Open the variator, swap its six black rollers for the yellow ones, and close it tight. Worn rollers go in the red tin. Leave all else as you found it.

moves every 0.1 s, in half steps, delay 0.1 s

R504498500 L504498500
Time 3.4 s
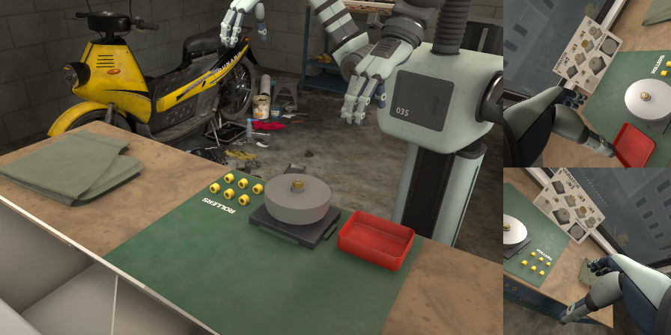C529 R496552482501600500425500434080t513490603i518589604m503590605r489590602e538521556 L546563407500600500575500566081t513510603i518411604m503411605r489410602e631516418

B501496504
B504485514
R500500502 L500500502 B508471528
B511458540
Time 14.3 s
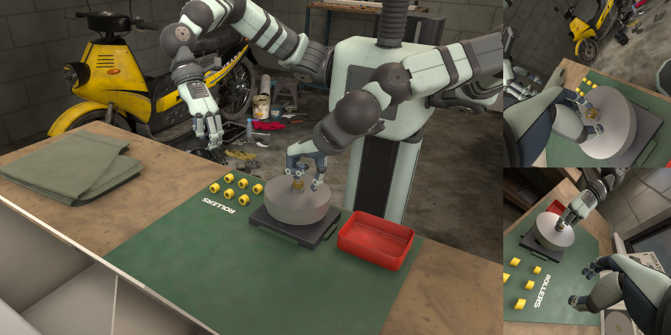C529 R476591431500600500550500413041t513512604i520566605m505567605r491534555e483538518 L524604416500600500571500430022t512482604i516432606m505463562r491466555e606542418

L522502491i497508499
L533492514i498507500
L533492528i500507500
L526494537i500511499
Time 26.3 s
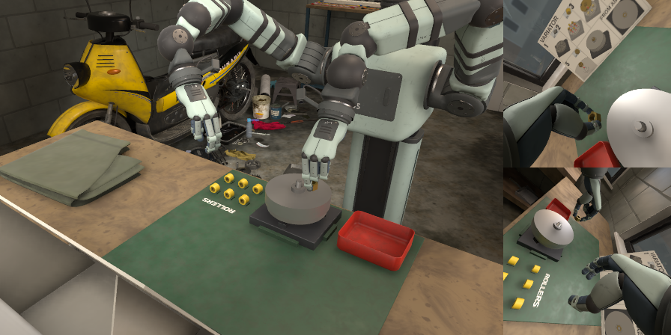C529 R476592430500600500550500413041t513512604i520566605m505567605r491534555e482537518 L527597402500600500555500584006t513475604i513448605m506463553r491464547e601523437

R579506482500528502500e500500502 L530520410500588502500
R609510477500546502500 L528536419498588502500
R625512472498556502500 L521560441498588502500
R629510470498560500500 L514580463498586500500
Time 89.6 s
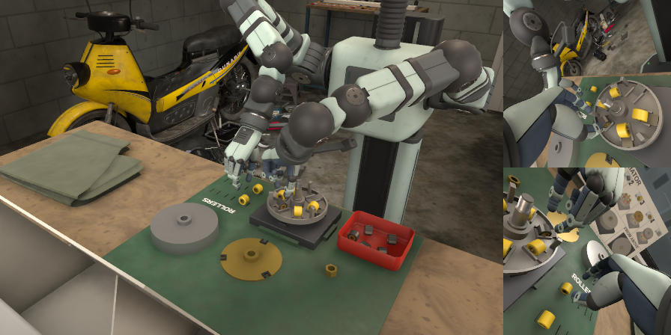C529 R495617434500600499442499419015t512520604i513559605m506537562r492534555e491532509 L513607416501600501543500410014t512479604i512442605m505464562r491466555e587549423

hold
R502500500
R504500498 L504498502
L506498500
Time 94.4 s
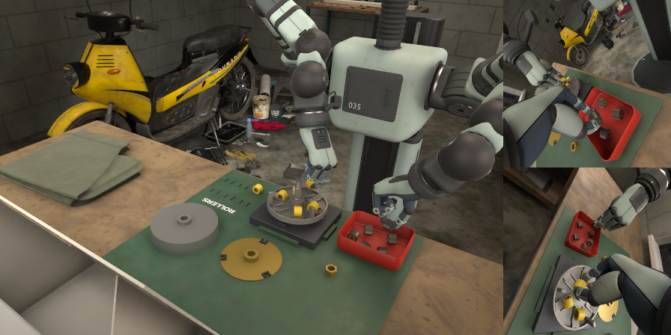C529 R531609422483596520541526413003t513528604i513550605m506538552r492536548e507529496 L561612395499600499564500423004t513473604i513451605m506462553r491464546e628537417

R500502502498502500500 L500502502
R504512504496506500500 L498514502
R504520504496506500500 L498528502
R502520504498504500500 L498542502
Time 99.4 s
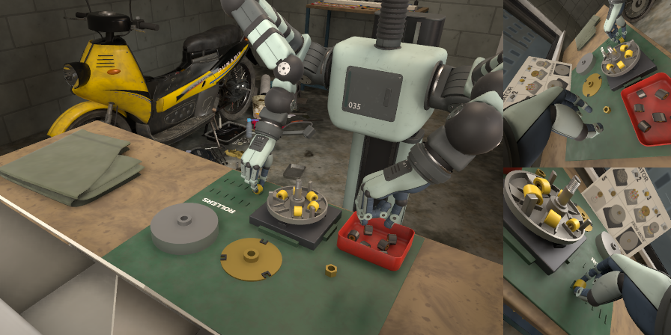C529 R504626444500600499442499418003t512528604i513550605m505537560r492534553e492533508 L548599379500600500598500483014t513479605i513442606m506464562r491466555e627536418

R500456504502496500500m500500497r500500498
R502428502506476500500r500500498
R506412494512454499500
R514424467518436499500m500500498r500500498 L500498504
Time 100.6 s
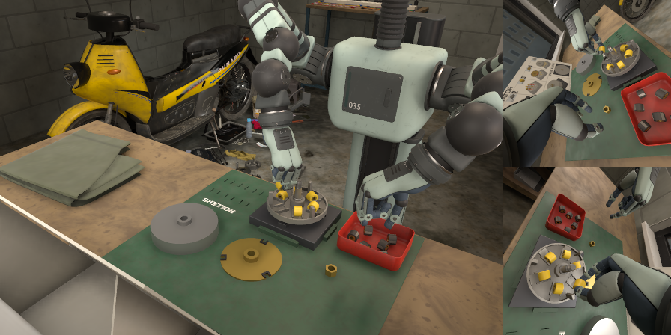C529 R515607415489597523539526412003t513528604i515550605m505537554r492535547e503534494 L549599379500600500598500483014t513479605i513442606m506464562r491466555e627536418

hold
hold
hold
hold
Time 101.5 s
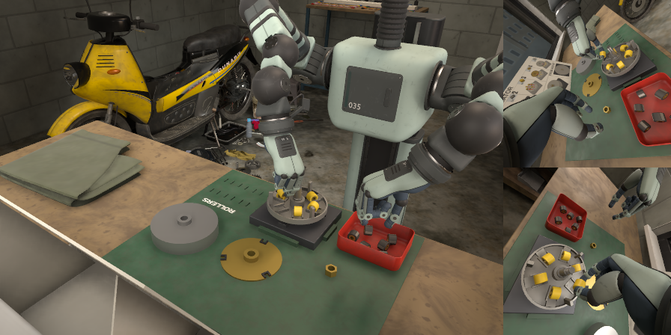C529 R515609414489597523541525412003t513528604i515550605m505538553r492536546e503535492 L548599379500600500598500483014t513479605i513442606m506464562r491466555e627536418

hold
R496510504496504500500
R494520504490506498500
R494524504
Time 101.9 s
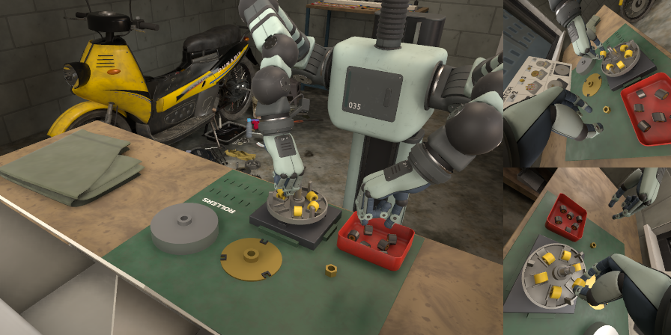C529 R515610414489597522540524412003t515528604i515550605m505538553r492537547e502535493 L549599379500600500598500483014t513479605i513442606m506464562r491466555e627536418

R498520502496502498500
R504516494
R508514490498500498500
R504512498488500495500
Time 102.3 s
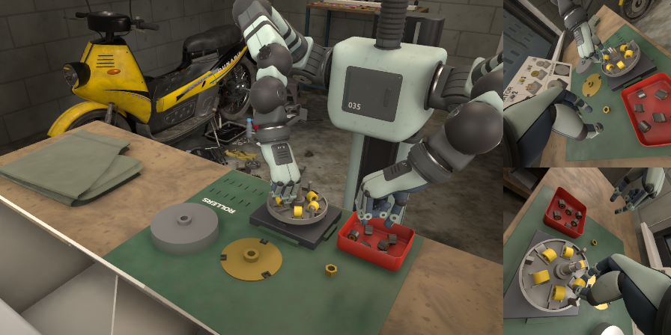C529 R515614414491598518538520410003t515528604i515550605m505538553r492537547e499538493 L548599379500600500598500483014t513479605i513442606m506464562r491466555e627536418

R496508510476500491500t501510497i501489496
R497504512480500491500t501504499i500497499
Rt501501500i500501500
Rt501500500i500501500
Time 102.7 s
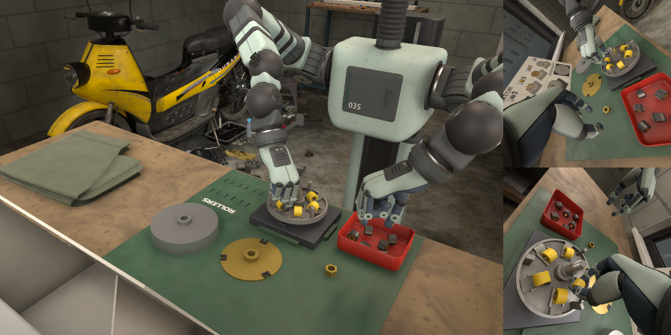C529 R515616414496600507539508408004t515528604i515551605m505538553r492537547e493540497 L548599379500600500598500483014t513479605i513442606m506464562r491466555e627536418

Rt500499500i500501500
Ri500501500
Rt500498500i500503500
Rt500497500i500503500
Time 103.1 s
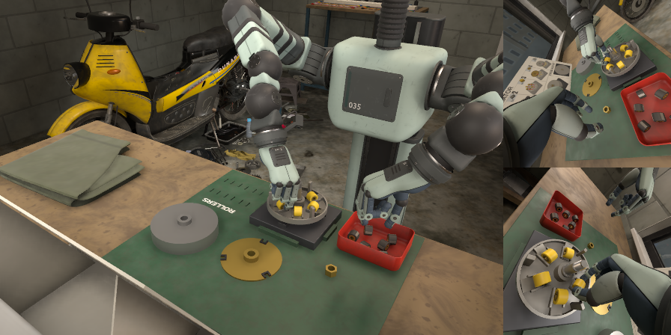C529 R515616414496600507539508408007t515526604i515552605m505538553r492537547e493540498 L549599379500600500598500483014t513479605i513442606m506464562r491466555e627536418

R500496502
R500482502t499498500i499502500m500499504r500499503
R500466500t498498500i498502500m500498506r500499504
R494452492498508500500t498497500i498504500m500498506r500499504
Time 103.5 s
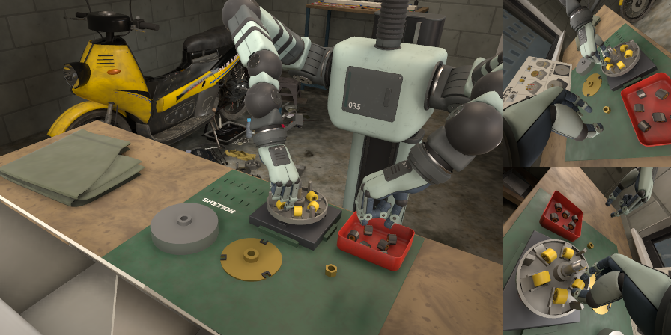C529 R515615414497600507539508408011t515523604i515555605m505538553r492536547e493539498 L548599379500600500598500483014t513479605i513442606m506464562r491466555e627536418

R485448477496516500500m500500506r500499505
R467462447496532500500r500499504
R452482422494546498500m500500502r500499504e527526447
R444498411492554498500t499499500m500500502
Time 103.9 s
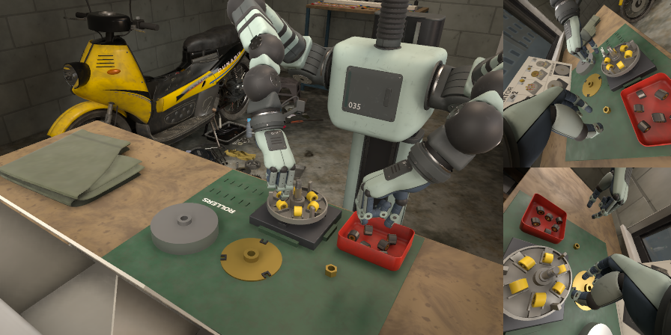C529 R511606408497600505527506404014t513521604i513559605m505537561r492535553e497537496 L548599379500600500598500483014t513479605i513442606m506464562r491466555e627536418

R446510416492552500500m500500501
R461530440492544500500
R478548467494536500500
R487552489496522500500
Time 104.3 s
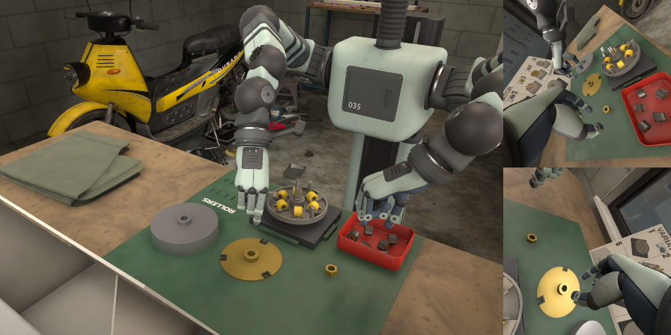C529 R501609390500600502492502400015t513520604i513559605m505536562r492534555e504545484 L548599379500600500598500483014t513479605i513442606m506464562r491466555e627536418

R496544498
R500524502
R500508504
hold
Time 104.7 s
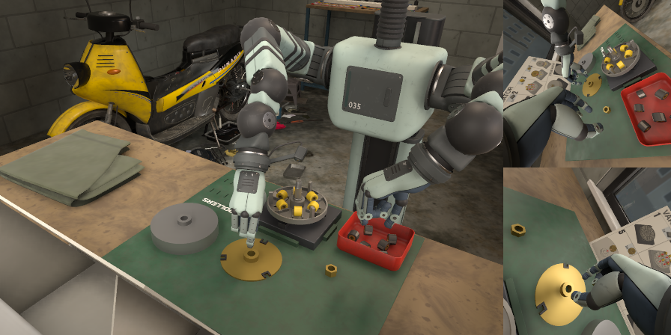C529 R500618388500600500482500402015t512520604i513559605m505536562r492534555e504550481 L548599379500600500598500483014t513479605i513442606m506464562r491466555e627536418

hold
hold
Rt500497501i500504501m500500504
Rt500488502i501514502m499501518
Rt500477500i503523500m498519535
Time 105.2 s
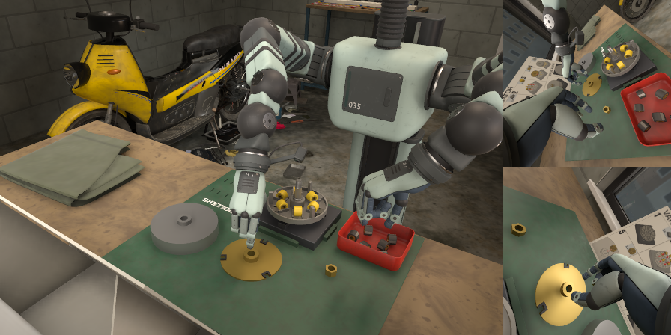C529 R500618388500600500482500402018t512518605i513562606m505536564r492534555e504550481 L549599379500600500598500483014t513479605i513442606m506464562r491466555e627536418

Rt500474498i506524498m499545538
Rt500480497i505517497m500550526
Ri504509498m502538509
hold
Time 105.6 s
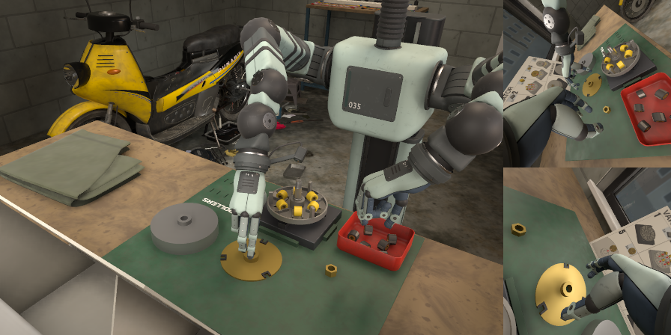C529 R500618388500600500482500402078t512492604i518588605m504579606r492534555e504550481 L549599379500600500598500483014t513479605i513442606m506464562r491466555e627536418

Rm501506499
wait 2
R500500504t500507501i500498500m500498500
R500504504t500510501i500495501m500494500
R500506502t500513501i500492501m500491500
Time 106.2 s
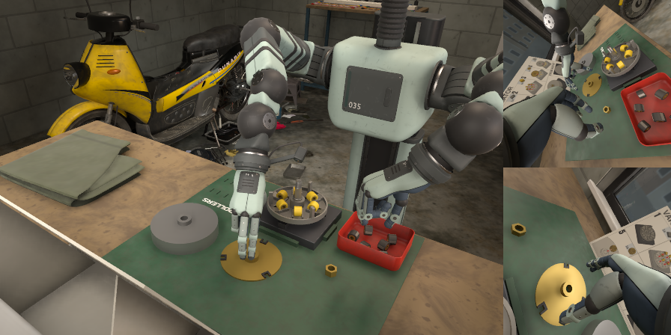C529 R500618388500600500483500402080t512491603i520589604m505589605r492534555e504550481 L549599379500600500598500483014t513479605i513442606m506464562r491466555e627536418

R498506502500498500500t500512500i501492500m500489500
R500508504t500512500i501494499m500489500
R500510504498496500500t500507500m500489500
R500514504498496500500t500507500i500496499m500489500
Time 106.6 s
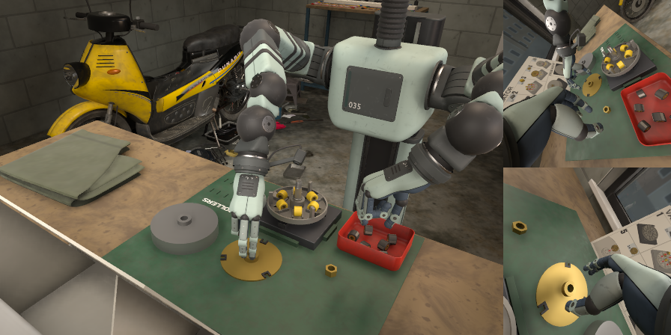C529 R500619388500600500483500401058t512506604i520577607m505577605r492534555e503551481 L549599379500600500598500483014t513479605i513442606m506464562r491466555e627536418

R498514504500496500500t500505500i500493499m500495500
R498516502500496500500i500490500m500495500
R498516502t500504500i499500500m500498500
R498514504t501514498i499497500m500492499r500500499
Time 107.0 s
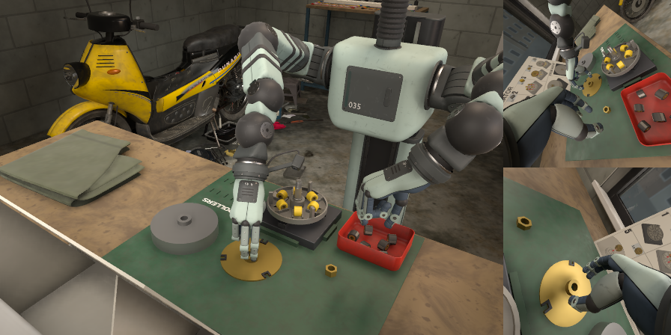C529 R500623388500600500486500401043t512512604i520569605m505568605r492534555e502552481 L548599379500600500598500483014t513479605i513442606m506464562r491466555e627536418

R500512504t500501500i500498500m500498500r500500501
R500510504t501505499i500494499m500497499r500499500
R500508502500498500500t500493501i501497500m500502501r500500501
R500506502
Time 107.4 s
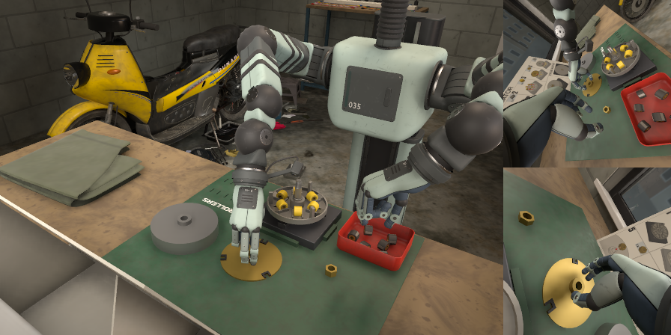C529 R499626388500600500487500401034t513518604i520566605m505563605r492534555e502554481 L548599379500600500598500483014t513479605i513442606m506464562r491466555e627536418

R500506502
R500504504m500501500
R500502504t500502500i500498500m500498500
Rt500506500i500495500m500494500
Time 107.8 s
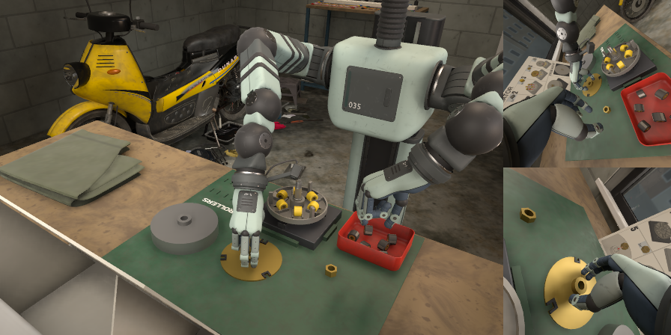C529 R499627388500600500488500401038t513514604i520565605m505565606r492534556e502555480 L548599379500600500598500483014t513479605i513442606m506464562r491466555e627536418

R500500502t500509500i500491500m500490500
Rt500511500i500489500m500489500
Rt500511500i500489500m500494500
Rt500498500i500494500m500499499
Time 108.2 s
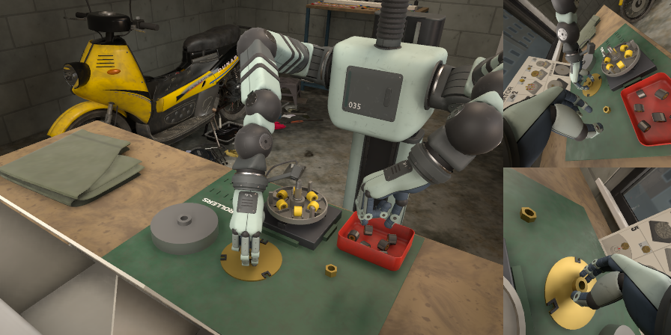C529 R500628388500600500488500401023t513520605i520557606m505557606r492534556e502555480 L549599379500600500598500483014t513479605i513442606m506464562r491466555e627536418

R500500504t500507498i499497499m500495498
Rt501519494i498492497m500489496r500500498
Rt502525491i498491496m499488495
Rt502523492i498490496r500500497
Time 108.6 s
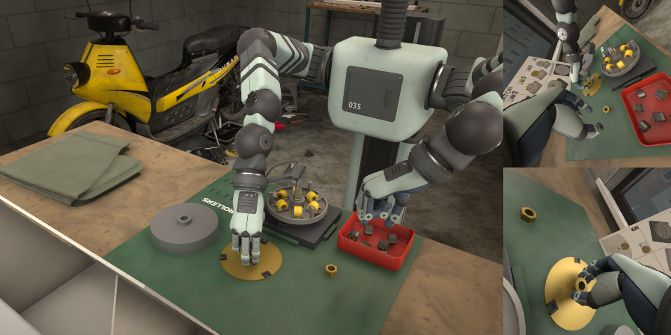C529 R500628388500600500488500401021t513521605i520554606m505555606r492534555e502555480 L549599379500600500598500483014t513479605i513442606m506464562r491466555e627536418

Rt502524492i498489496m499487495
Rr500500498
Ri498488496r500500498
R500500504t502525491r500500498
R500502504r500500498
R498504504t502526490i498487496m500487494r500500498
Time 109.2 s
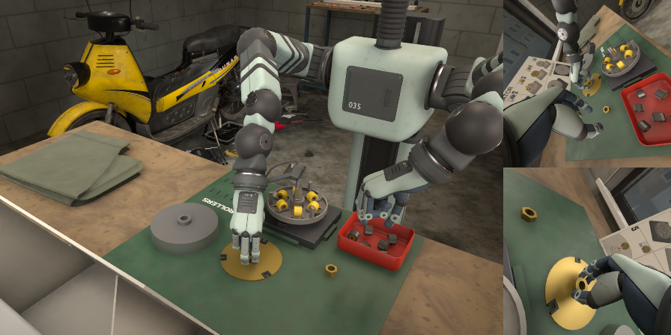C529 R500628388500600500488500401019t513522604i520554605m504555606r492534551e502555480 L549599379500600500598500483014t513479605i513442606m506464562r491466555e627536418

R498506502r500500498
Rt503529488i498486495m500485493r500501498
Rt503531487i498485494m500484493r500501498
R500500504
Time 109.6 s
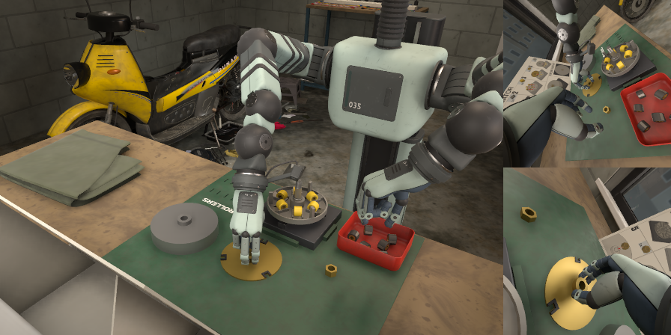C529 R500628388500600500488500401019t513522604i520554605m504554605r492535548e502555480 L549599379500600500598500483014t513479605i513442606m506464562r491466555e627536418

R500494504r500501499
R500480504i497485495
R500460504
R502424504498502500500
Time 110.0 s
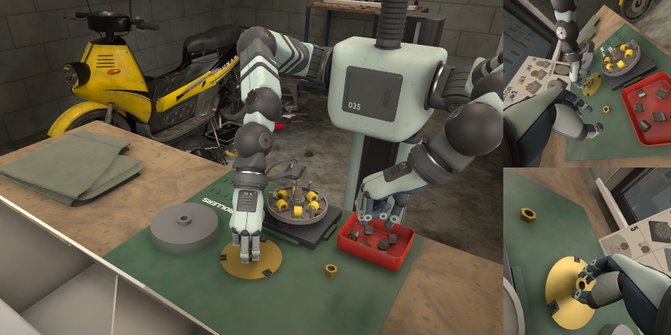C529 R499626388500600500488500401019t513522604i521554605m505554606r492536547e502554480 L548599379500600500598500483014t513479605i513442606m506464562r491466555e627536418

R504400508500504500500
R515388521500506500500e513448521
R530398541500508500500
R551432570500508500500
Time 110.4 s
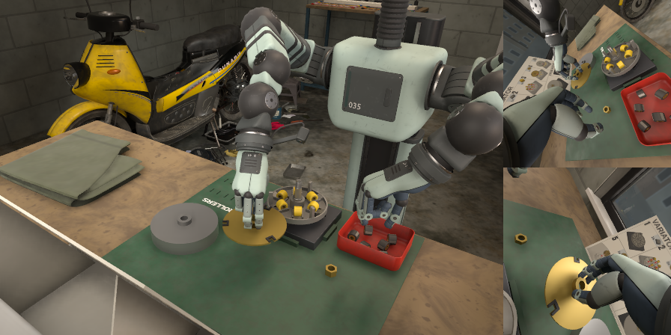C529 R502606391500600500484500401019t513522604i521554605m505555606r492536547e504545484 L549599379500600500598500483014t513479605i513442606m506464562r491466555e627536418

R571468593500508500500
R579492602500506500500
R575500599500506502500
R558502575
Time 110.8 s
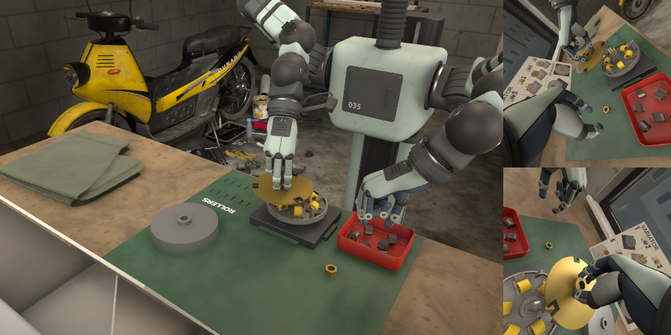C529 R516600409500600499479499402019t513522604i521554605m505555606r492536547e501532496 L548599379500600500598500483014t513479605i513442606m506464562r491466555e627536418

R538502550
R519500527
hold
hold
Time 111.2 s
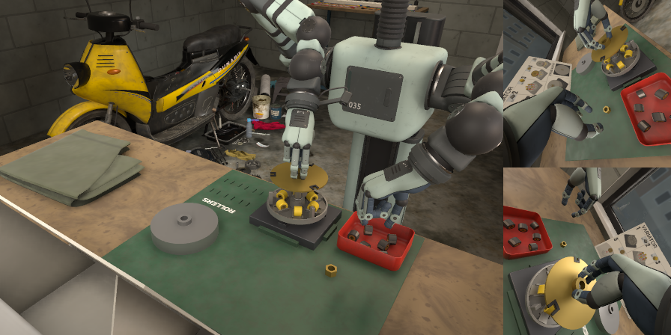C529 R523600418499600500478500402019t513522604i521554605m505555606r492536547e502528502 L548599379500600500598500483014t513479605i513442606m506464562r491466555e627536418

hold
R500500502500502500500
R502502502498504500500
R502502500498506502500
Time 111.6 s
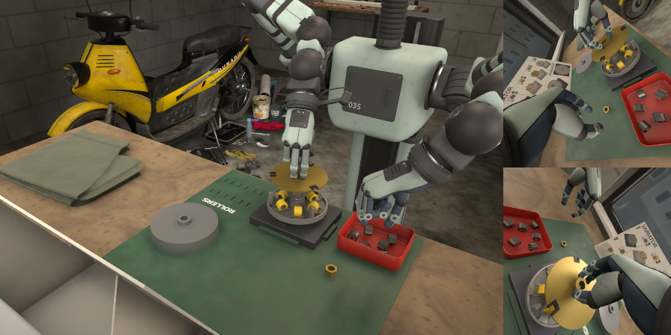C529 R523601418499600500477500403019t513522604i521554605m505555606r492536547e502528502 L548599379500600500598500483014t513479605i513442606m506464562r491466555e627536418

R502502500498506504500
R502504500
R502506502i497484494
R500508504
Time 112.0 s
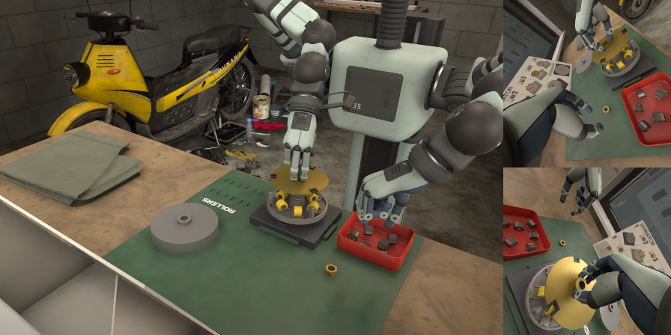C529 R524602417497600499474498403019t513522604i521554605m505555606r492536547e503528500 L549599379500600500598500483014t513479605i513442606m506464562r491466555e627536418

R498508504e494512492
R500508504
R500508502
R500510502
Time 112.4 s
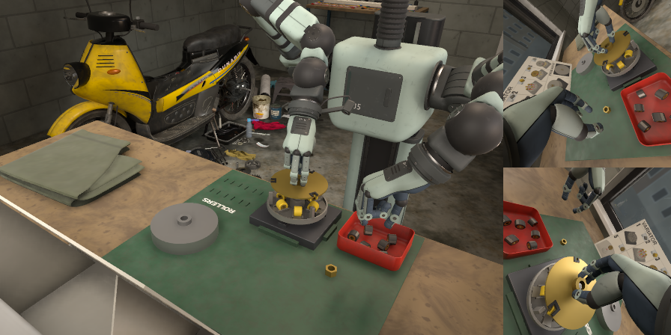C529 R523604418497600499474498403019t512523604i521553605m505555606r492536547e502529499 L548599379500600500598500483014t513479605i513442606m506464562r491466555e627536418

R500510504
R500508504
R500508502
R500508502
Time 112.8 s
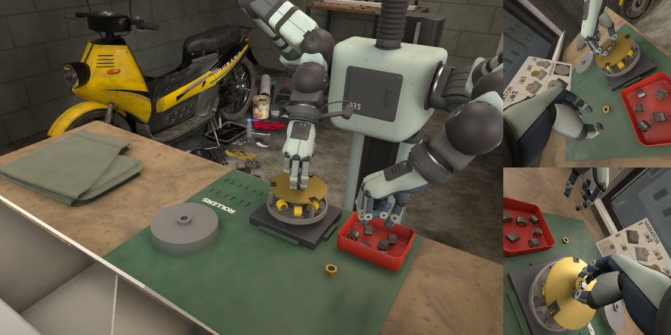C529 R523607418497600499474498403019t512522604i521553605m505555606r492536547e502530498 L548599379500600500598500483014t513479605i513442606m506464562r491466555e627536418

R500508502
R500508504
R500508504
R500508502
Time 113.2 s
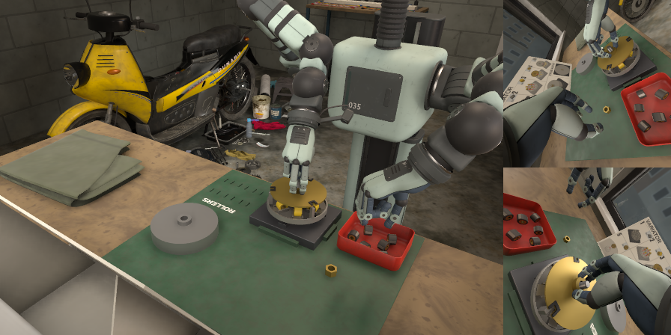C529 R523609418497600499474498403019t512522604i521553605m505555606r492536547e502531497 L548599379500600500598500483014t513479605i513442606m506464562r491466555e627536418

R500508502
R500508502
R500514504
R500498502i496484493
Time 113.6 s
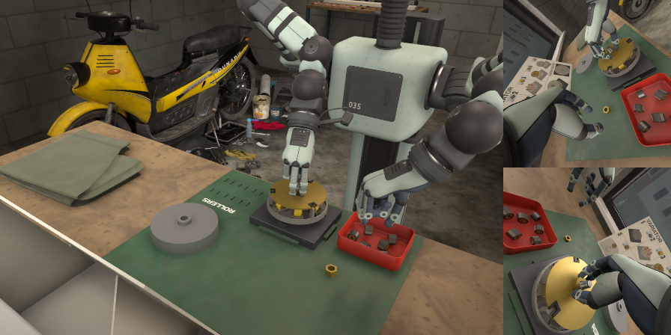C529 R523610417498600499474498404018t512522604i521553605m505555606r492536547e502532497 L549599379500600500598500483014t513479605i513442606m506464562r491466555e627536418

hold
hold
hold
hold
hold
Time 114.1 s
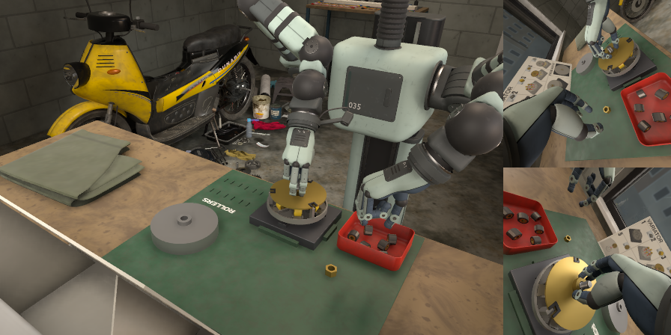C529 R523610417497600499474498403019t512522604i520553605m505554606r492536547e502532497 L548599379500600500598500483014t513479605i513442606m506464562r491466555e627536418

R500498504500504500500
R500498504498510500500
R500498504498516500500
R500498504498518500500
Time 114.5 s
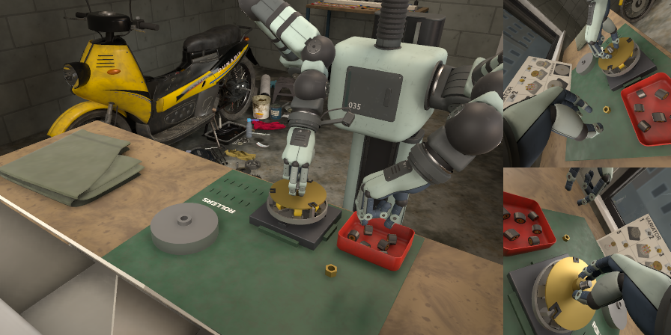C529 R523610418497600499470498405019t511522604i520553605m505554606r492536547e503531496 L548599379500600500598500483014t513479605i513442606m506464562r491466555e627536418

R500500502t506531487i497484494
R500504502500496504500
R500506504502486504500
R500508504
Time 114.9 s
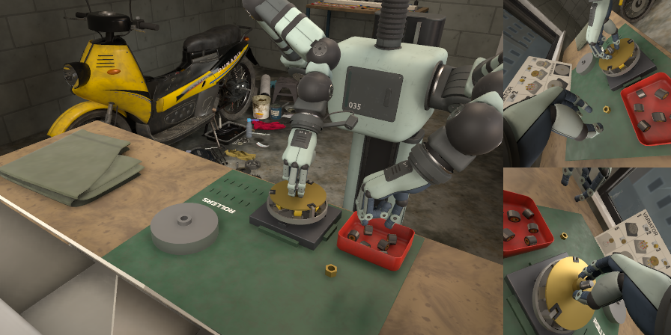C529 R524611418496600499467498406019t511522604i520553605m505555606r492536547e505531495 L549599379500600500598500483014t513479605i513442606m506464562r491466555e627536418

R500506504
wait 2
Rt505527490i497486495m500487494
R500502504t502512497i499494498m500494498
Rt500499500i501500500m500500501
Ri500501500m500501500
